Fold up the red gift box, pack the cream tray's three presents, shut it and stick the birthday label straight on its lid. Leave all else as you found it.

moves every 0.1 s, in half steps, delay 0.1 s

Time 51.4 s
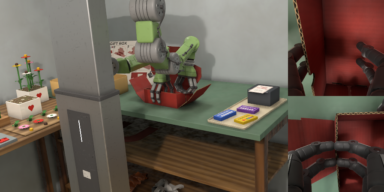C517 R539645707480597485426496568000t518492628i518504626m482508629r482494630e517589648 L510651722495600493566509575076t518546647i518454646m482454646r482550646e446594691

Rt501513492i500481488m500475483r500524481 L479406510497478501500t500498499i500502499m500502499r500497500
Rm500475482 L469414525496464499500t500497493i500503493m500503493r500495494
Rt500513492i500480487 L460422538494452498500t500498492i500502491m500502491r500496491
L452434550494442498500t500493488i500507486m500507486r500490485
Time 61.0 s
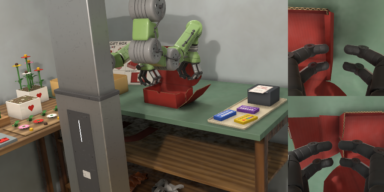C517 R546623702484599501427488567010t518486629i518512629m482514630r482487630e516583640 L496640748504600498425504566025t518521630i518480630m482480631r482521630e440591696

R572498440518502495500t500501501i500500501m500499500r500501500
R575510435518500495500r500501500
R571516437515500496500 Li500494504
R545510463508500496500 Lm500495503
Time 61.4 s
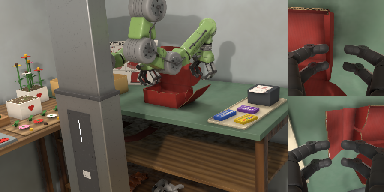C517 R562621689487598515427480565016t519484631i518516631m482516630r482484630e517586631 L496640748504600498425504566025t518521630i518480631m482479631r482521630e440591696

R515504488 Li500493504
hold
hold
R499500502500500500500 Lm500495503
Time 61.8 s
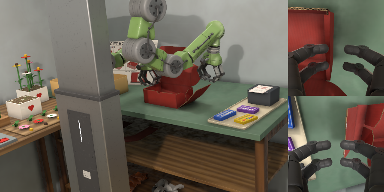C517 R568623684489598519426479564014t518485631i518515631m482515630r482485630e517588629 L496640748504600498425504566025t518521630i518479631m482479631r482521630e440591696

R499500502
R503508495
R513524485498502499500
R520536477
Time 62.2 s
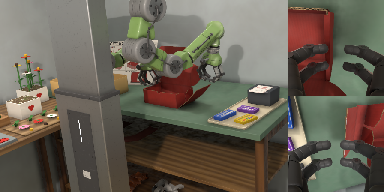C517 R568624684489598519426479564014t518485631i518515631m482515630r482485630e517588629 L496640748504600498425504566026t518521630i518479631m482479631r482521630e440591696

R521540476498502499500 Li500493504
R515542481
R503546495
R493544507
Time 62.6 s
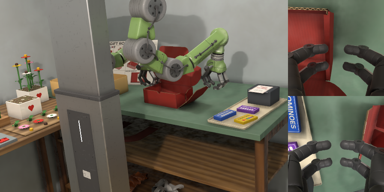C517 R573632679490598518427480566014t518485631i518515631m482515630r482485630e517592627 L496640748504600498425504566026t518521630i518479630m482479631r482521630e440591696

R484538513502500501500 Lm500496502
R470520526505500503500t500498500i500502500m500502500r500498500
R452494542507500507500
R438480552507500507500t500495499i500506500m500505500r500495500
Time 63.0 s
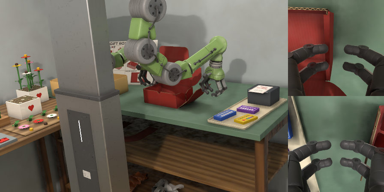C517 R569640683489597520427478565014t518485631i518515631m482515630r482485630e515596627 L496640748504600498425504566026t518521630i518479630m482479630r482521630e440591696

R436476556506500506500i500506500
R436480556t500496500i500507500m500505500r500496500 Lm500496503
R435482560502500501500t500496500i500507499m500504500r500496500 Lm500496503
R439490555502500501500t500496500i500506499m500504500r500496500 Li500493505
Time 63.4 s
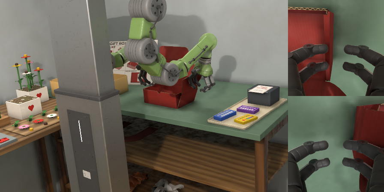C517 R555635695485596523428473564025t518480630i518521631m482520630r482480630e512596628 L496640748504600498425504566026t518521630i518479630m482479630r482521630e440591696

R446498548502500504500t500496500i500507500m500505500r500495500
R456508540504500508500t500497500
R464516531507498512500t500497500i500506500m500504500r500496500
R473524523508498513500i500505501r500498500
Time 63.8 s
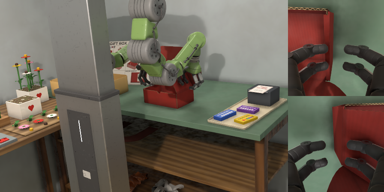C517 R543635706482595525429470564035t518475630i518527630m482525630r482475630e511597631 L496640748504600498425504566026t518521630i518479630m482479630r482521630e440591696

R480530518509500516500
R487532513507500512500
R488528511504500505500i500503502
R490524508498500496500
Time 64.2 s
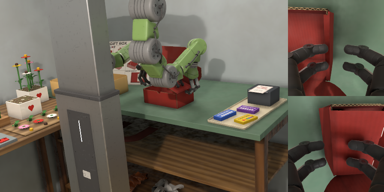C517 R539640710473592529432460562039t518473630i518528629m482527630r482473631e511599631 L496640748504600498425504566026t518521630i518479630m482479630r482521630e440591696

R495522504491500489500i500501502
R496522502483500482500i500500502m500501501
R496524502478500475500i500498500
R499526502476500474500i500497499 Lm500497503
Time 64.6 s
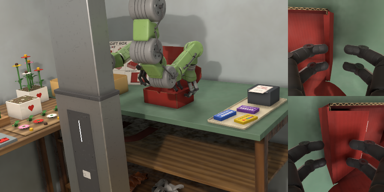C517 R537645711479595524430469564041t518473630i518530631m482527630r482473631e510600632 L496640748504600498425504566026t518521630i518479630m482479630r482521630e440591696

R500528500478500475500i500497499m500500502 Li500493506m500497504
R500534500483500479500i500497499
R500540500488500485500i500497500
R501532498494500491500t500504500i500500501m500500499r500505500
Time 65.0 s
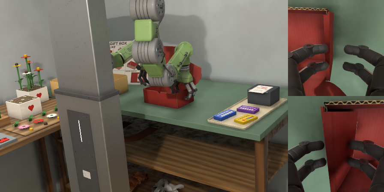C517 R537651711496600508426492567039t518473630i518528630m482528631r482473631e509599636 L496640748504600498425504566026t518521630i518479631m482478631r482521630e440591696

R504516498i500501500m500500499 Lm500497503
R505506496500500500500t500504500i500501500r500505500
R505504496r500505500
R504502498t500502500r500505500
